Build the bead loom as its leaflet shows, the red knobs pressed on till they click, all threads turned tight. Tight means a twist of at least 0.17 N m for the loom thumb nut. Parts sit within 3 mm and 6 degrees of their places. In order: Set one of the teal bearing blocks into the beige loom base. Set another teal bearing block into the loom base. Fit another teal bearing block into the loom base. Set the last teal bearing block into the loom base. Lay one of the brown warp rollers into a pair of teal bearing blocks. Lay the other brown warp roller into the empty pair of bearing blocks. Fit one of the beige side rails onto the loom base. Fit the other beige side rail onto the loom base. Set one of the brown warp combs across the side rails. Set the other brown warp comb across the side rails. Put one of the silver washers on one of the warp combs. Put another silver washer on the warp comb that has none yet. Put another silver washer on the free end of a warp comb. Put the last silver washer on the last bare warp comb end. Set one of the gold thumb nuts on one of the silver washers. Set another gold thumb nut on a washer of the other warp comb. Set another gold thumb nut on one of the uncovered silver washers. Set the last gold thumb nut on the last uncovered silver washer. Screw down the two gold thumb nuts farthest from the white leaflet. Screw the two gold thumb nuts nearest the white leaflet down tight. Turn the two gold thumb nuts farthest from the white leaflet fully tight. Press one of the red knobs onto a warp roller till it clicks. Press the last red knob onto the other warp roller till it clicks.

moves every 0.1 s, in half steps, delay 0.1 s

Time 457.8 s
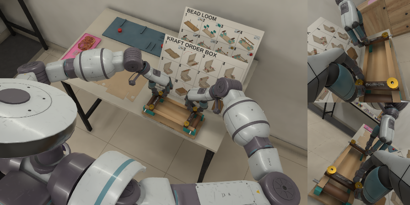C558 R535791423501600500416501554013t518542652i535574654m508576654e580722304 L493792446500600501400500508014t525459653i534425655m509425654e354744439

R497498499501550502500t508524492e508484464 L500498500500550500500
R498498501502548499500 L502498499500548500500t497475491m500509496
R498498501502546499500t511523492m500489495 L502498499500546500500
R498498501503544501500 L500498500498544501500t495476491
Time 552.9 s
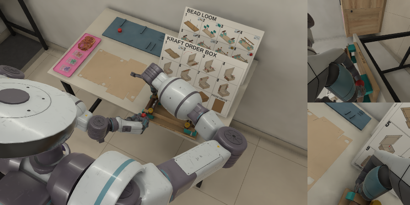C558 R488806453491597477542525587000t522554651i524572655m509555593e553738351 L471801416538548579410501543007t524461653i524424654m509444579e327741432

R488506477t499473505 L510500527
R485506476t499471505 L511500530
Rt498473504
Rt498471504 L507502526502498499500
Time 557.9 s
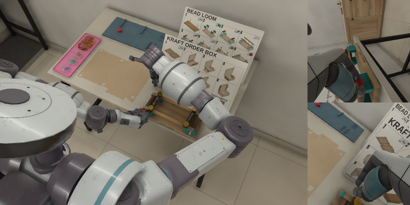C558 R489781457491597477541525588000t521545654i524570655m509555593e556727356 L472801423547548574415501553006t524460653i524425654m509444579e323733434

R533502485 L500498500t500501500i499500500
R559502471500502500500 L502488499i499500500
R579502461500504500500e546488437 L502472499i500500499
R596502454e552482423 L502446499t500500499i500500499
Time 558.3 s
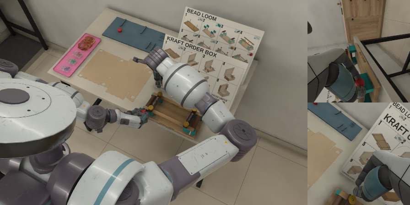C558 R495781454491597477542525588000t521545654i524570655m509555593e560727351 L471800423547548574415501553009t524463653i523422655m509444579e323733434

R601502451500504500500e551482417 L500426500496496497500t500503500i500497500m500500501
R603502450e547482414 L497412511489488492500t499507500i499492500m500502504
R603504450498504501500e544484416 L493416524483480489500t498507501i498492501m500503506
R602502453500504500500e539480416 L487430557475472484500i499495500m500501508
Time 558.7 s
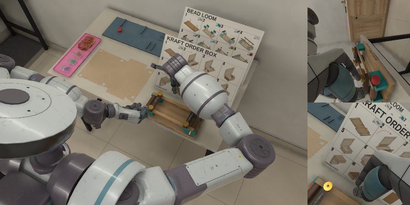C558 R516782444490597478544524586000t521545654i524570655m509555593e570723334 L471786423546549574414504551013t524465653i523419654m509445581e322726437

R601502451500504500500e536480418 L481454585470466477500m500500504
R597502453500504500500e530478421 L473476612466462475500m500500503
R590504457e524482431 L466492624466462475500m500500503
R571500467500502500500e517484446 L466494633466462475500
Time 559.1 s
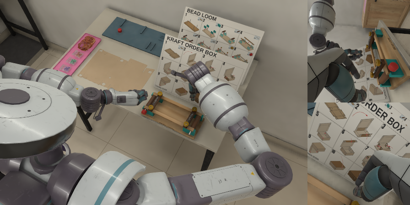C558 R536782434489597478546524585000t521545654i524570655m509555593e578719318 L467776439537559572407525527019t522470653i522414654m509447587e314722434

R547504477e511490465 L464500632465462478500m500500503
R524500490500502500500 L466498633467462477500m500499503
L466498633466462475500
L465498631466462475500m500499502e494496497
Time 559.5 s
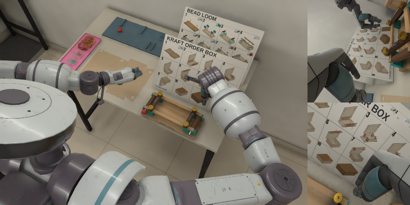C558 R547782429489597478547524585000t521545654i524570655m509555593e580717309 L460776466529571564410543494019t522470653i522414654m509447591e308721431

L464496632467462477500e502492504
L464496632467462477500e508494507
L465502631465460478500
L467506630465460478500
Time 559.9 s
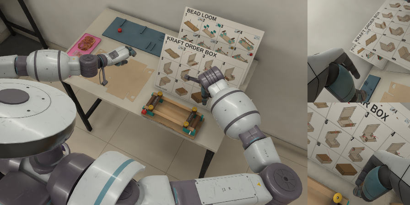C558 R547782429489597478547524585000t521545654i524570655m509555593e580717309 L453776492526581553424551459020t522470653i522414654m509446593e308719431

L466516629465462478500
L465528627467462477500e532510517
L465536627467462477500e539512518
L468540623467462477500e545514521
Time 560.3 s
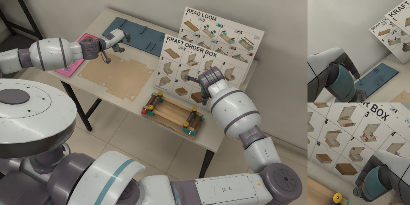C558 R547782429489597478547524585000t521545654i524570655m509555593e580717309 L445779518528588539448547429020t522470653i522414654m509446593e312720434

L466540624467462477500e553512524
L465546622465460478500e560512527
L466542624467462477500e568510530
L467542622467462477500e579506533
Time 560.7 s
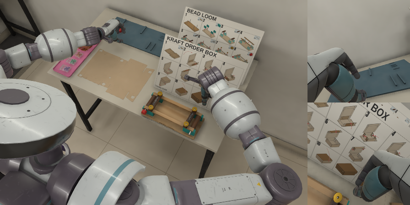C558 R547782429489597478547524585000t521545654i524570655m509555593e580717309 L439787540533591526473536411020t522470653i523414654m509446593e323722439

L468542619468462478500
L470536611470466482500
L474538595474470485500
L481528571482478487500
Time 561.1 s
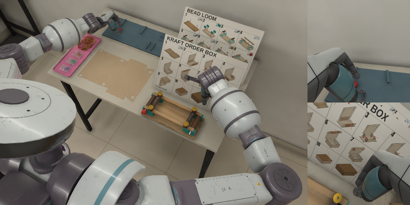C558 R547782429489597478547524585000t521545654i524570655m509555593e580717309 L432796567545589513506512401020t522470653i523414654m509446593e340723446

L489518547489484492500
L494508523495492498500
hold
hold
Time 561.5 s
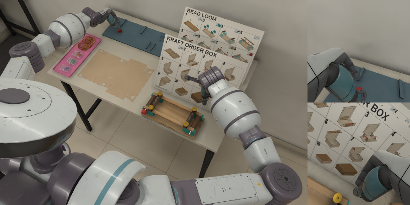C558 R547782429489597478547524585000t521545654i524570655m509555593e580717309 L429800578550586509518501402020t522470653i523414654m509446593e353724449

L500502500
L500504500
L498516501
L498528501
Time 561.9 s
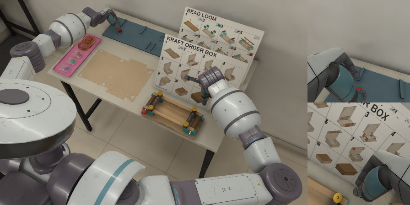C558 R547782429489597478547524585000t521545654i524570655m509555593e580717309 L429800578549587510518501402020t522470653i523414654m509446593e354724449

L497542499
L498546501t499497500
L500540500t499494500i500503501
L500524500
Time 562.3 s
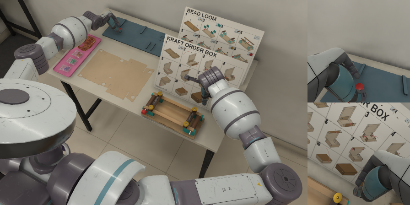C558 R547782429489597478547524585000t521545654i524570655m509555593e580717309 L428806578549587509518501402020t522470653i523414654m509446593e358727448

R500500500 Lt500495500i500504500
Lt500495500i501506500
Lt500495500i501506500
Lt500494500i501506500
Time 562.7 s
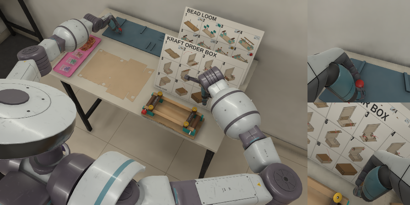C558 R547782429489597478547524585000t521545654i524570655m509555593e580717309 L428810578549587509518501402012t522464654i523418655m509446593e359729447

Lt500491498i501508498m500500499
Lt502473490i504525490m500500497
Lt504457480i507539481m500501496
Lt506452476i509543477m500500496
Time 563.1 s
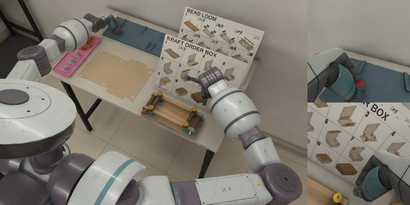C558 R547782429489597478547524585000t521545654i524570655m509555593e580717309 L428810578549587509518500402007t522462654i524423655m509446592e359729447

R501502502 L501500502501500502500i509543477m500500496
R500516500 L500490500m500500496
R498534501 L501472497504504503500t506454477m500500496e473480505
R497560499498500501500 L504440491508510507500t505459481i507539481m500500496
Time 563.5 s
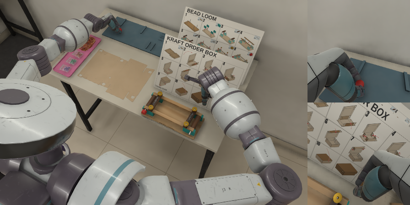C558 R547783429489597478547524585000t521545654i524570655m509555593e580717309 L428810578548587509518501402005t521460653i524423654m509446586e359728448

R497578499 L508410480514516509500t504465486i506533486m500500496
R497586499 L511398465517520511500t504471490i504527490m500500496
R496576500 L514400450521524514500t506471489i503528489m500500496
R498554501e492518502 L522420427524526515500t507466487i505533486m500499497
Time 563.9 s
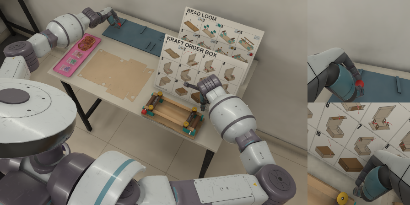C558 R547798429488597477547526584000t521545654i524570655m509555593e578723310 L429794574544589513508510401005t519460653i524423655m509446581e345721448

R500536500e498508501 L529450405523528517500t508462483i507537483m500498498
R502516499 L537480386522528516500t508458481i508541480
L541494376522528516500t509454477i507544476m500499500e435506471
L544502370522528516500i508544476e446508470
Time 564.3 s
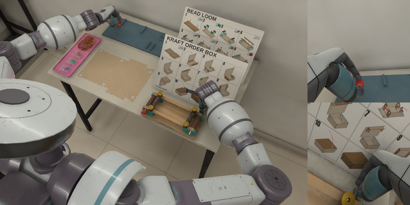C558 R547806429488597477547525584000t521545654i524570655m509555593e577726311 L435782557536591521488527404006t520460653i525423655m509444578e328719443

L546502369522528516500e456510473
L548506368520528517500t510455478e465514476
L547506371521526518500e472514481
L550504372523526517500e480514483
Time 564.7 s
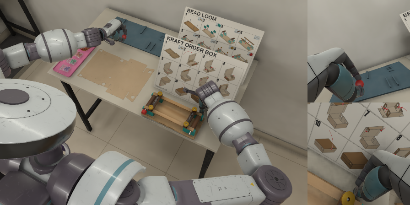C558 R547806429488597478547525584000t521545654i524570655m509555593e577726310 L444782531531590530467539414006t520460653i524423655m509444578e319721437

L550504372522528516500
L553504373520528517500
L553504374521528518500
L556506375523526517500e511516499
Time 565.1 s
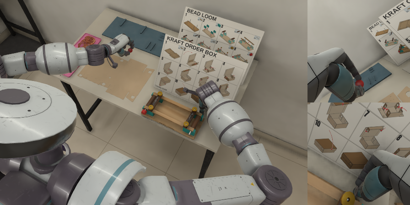C558 R547806429488597478547525584000t521545654i524570655m509555593e577726310 L454782505526588539448547429006t520460653i524423655m509444578e316724434

L554504376523526517500
L557502377522526516500t511454477i509544477
L559504376520528517500t510457479i508542479e533524507
L561506380523528517500t509461482i507538482e542524512
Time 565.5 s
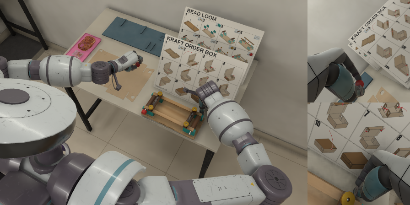C558 R547806429489597478547525584000t521545654i524570655m509555593e577726310 L463782483524584548432550446006t520460653i524423655m509444578e319728434

L563502380523526517500t507467487i506532487m500500499e552526513
L563504380523526517500t505469488i505530488e558530512
L566504381523526517500t504476492i504523492e567530512
L567504383523526517500t502478493i503521493e575530513
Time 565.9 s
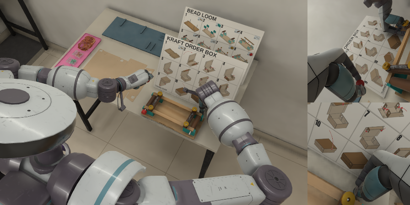C558 R547806429489597478547525584000t521545654i524570655m509555593e577726310 L478782456524578558417547471007t524460653i523422655m509444577e329734436

L568502385522526516500m500500501e584528514
L568506385522526516500e591528513
L571504386523526517500e600528510
L573502386523526517500e608522508
